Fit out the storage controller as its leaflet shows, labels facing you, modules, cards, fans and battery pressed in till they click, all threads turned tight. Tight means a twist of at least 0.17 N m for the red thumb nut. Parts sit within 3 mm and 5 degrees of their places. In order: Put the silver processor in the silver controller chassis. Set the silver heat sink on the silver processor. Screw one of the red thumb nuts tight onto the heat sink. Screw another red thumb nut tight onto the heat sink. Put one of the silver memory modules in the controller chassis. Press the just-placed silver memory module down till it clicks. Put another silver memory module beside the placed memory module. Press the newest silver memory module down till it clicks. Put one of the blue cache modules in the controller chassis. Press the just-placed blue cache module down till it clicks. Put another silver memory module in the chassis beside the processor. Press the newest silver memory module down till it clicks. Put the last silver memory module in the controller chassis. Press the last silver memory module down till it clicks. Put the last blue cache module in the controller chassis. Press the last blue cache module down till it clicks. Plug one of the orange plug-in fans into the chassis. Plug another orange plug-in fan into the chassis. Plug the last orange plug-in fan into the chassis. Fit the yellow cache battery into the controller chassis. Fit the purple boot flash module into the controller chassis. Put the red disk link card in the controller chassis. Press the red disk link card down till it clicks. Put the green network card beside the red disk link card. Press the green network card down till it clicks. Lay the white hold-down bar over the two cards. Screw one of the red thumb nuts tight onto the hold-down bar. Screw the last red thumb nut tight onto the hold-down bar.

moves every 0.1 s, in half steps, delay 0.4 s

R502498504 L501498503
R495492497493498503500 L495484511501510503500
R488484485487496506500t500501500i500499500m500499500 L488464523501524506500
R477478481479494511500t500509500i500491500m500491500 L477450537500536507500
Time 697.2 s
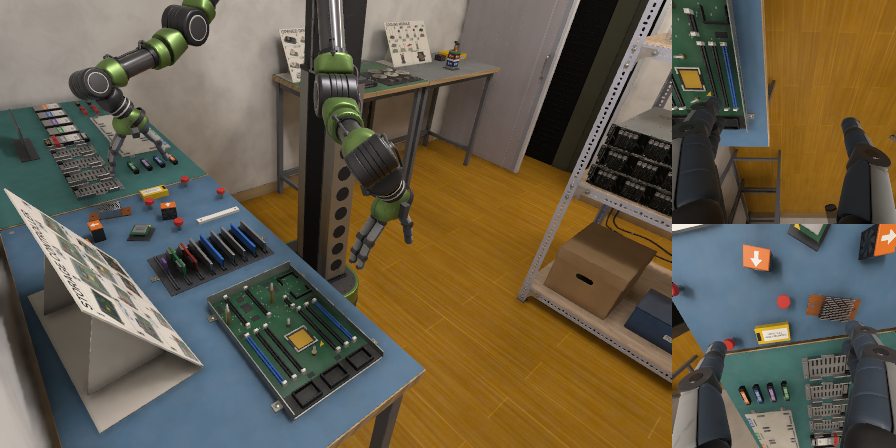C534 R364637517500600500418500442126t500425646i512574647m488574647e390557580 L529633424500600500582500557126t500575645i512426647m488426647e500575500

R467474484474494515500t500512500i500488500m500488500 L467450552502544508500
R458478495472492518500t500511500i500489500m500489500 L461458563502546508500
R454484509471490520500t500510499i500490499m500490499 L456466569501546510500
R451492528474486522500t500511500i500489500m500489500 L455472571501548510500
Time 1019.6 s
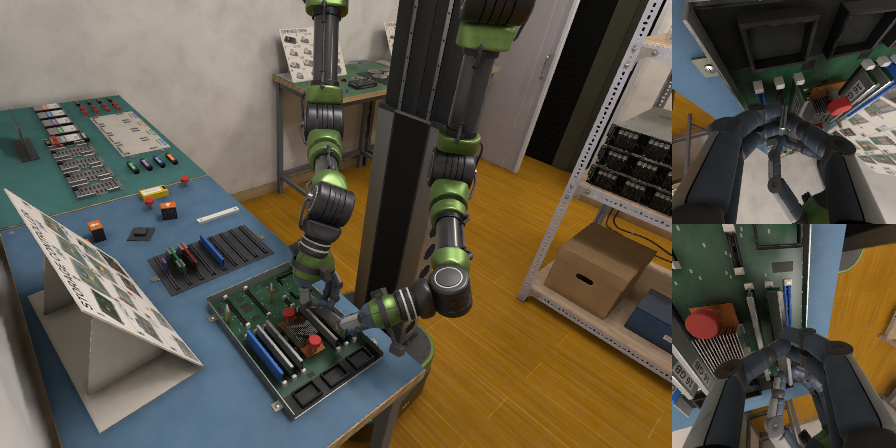C534 R499659407523597506574478564000t500499641i512506646m488507646e494595502 L510662395442574533425467443000t500508645i512491646m488490647e571605469

R501494503t500484505i500510501m500509501
Rt500484505i500511502m500511502
Rt500491502i500508501m500507501
R501498503499500502500 L502498501501500498500
R501498503498500503500i500501500 L500498500503498495500
R501500503493500507500 L498496499509498489500
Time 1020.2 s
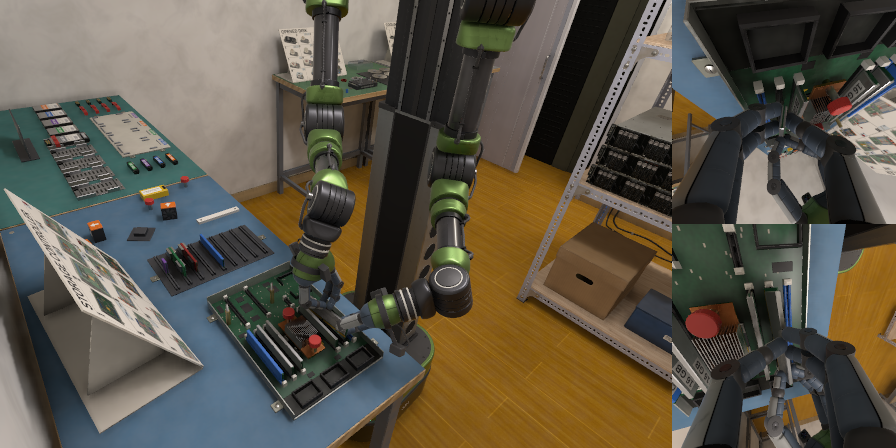C534 R499659407523597506574478563000t500492643i512508646m488509645e494595502 L510662395442574533425467443000t500508645i512490646m488490647e571605469

R500500504491502511500 L496494500515498484500
R500502504487502513500 L497492498518498478500
R500502504486502515500 L497492498520498475500
R501502503486502515500 L497492498522498473500
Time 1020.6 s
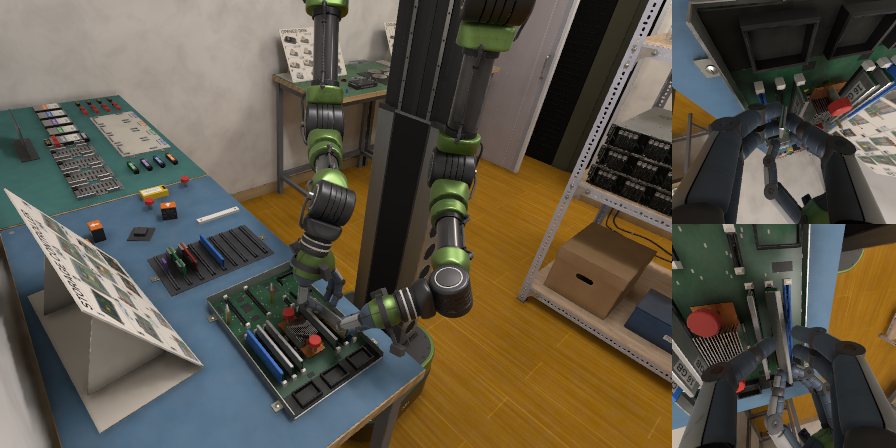C534 R499658407523597505574479563017t500483645i512516647m488516646e494595502 L510662395443575534424468443000t500508645i512490646m488490647e570605469

R502502504488502516500 L495492497520498475500
R501500503490502512500 L496492500517498480500
R501498503492500509500 L497494501511498486500
R500500504494500506500 L499496502508498491500
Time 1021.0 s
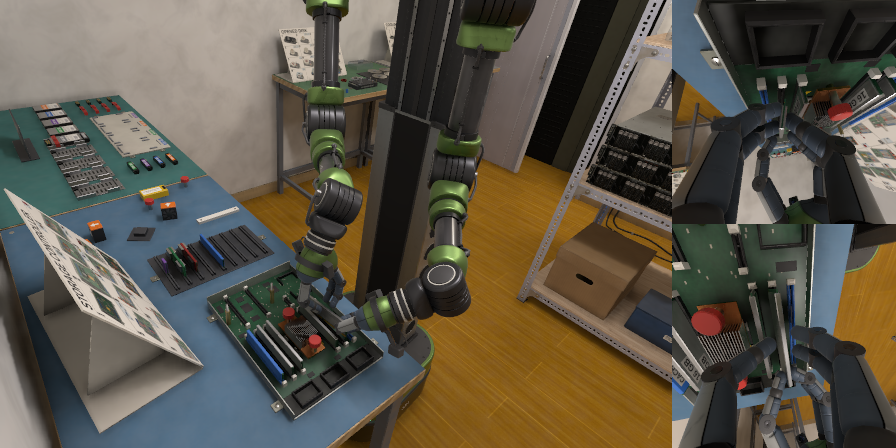C534 R498659407516599499576488564017t500483645i512516647m488516646e495597505 L509661394450577540422481440000t500508645i512490646m488490647e570605465

hold
hold
hold
Lt500485493i500513495m500514494
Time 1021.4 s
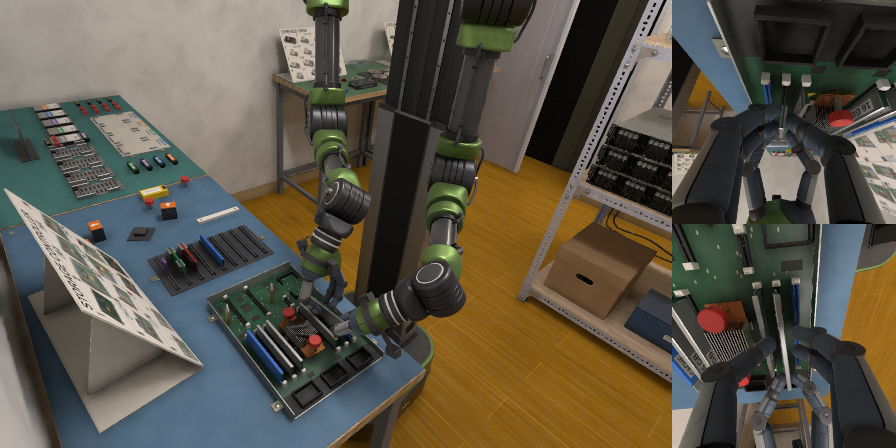C534 R498659407509599493577497564017t500483645i512516647m488516646e496598508 L509660394459578548422497438000t500508645i512490646m488490647e569605461

hold
Rt500503500i500495500m500497500
Rt500504500m500496500
Rt500504500i500494499
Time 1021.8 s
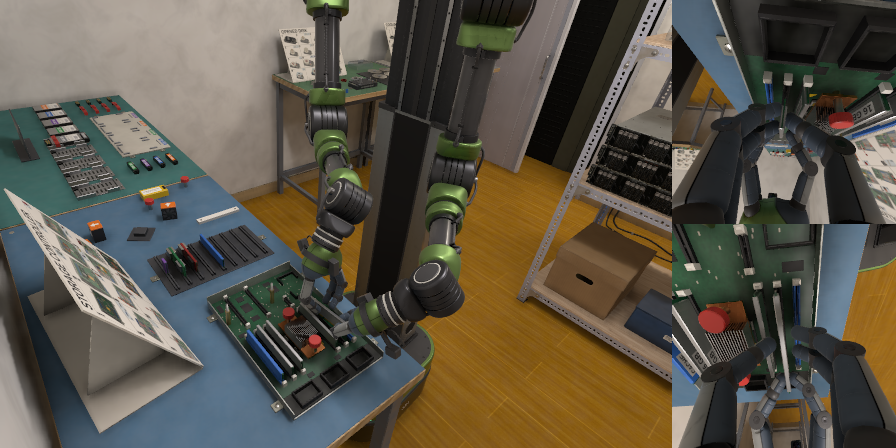C534 R498659408508599492577499564017t500483645i512516647m488516646e496598509 L509660394460578549422500437000t500508645i512490646m488490647e568605460

Rt500504500i500494499m500496500
Rt500504500i500495500m500496500
Rt500504500i500496500m500496500
Rt500499500i500499500m500496500
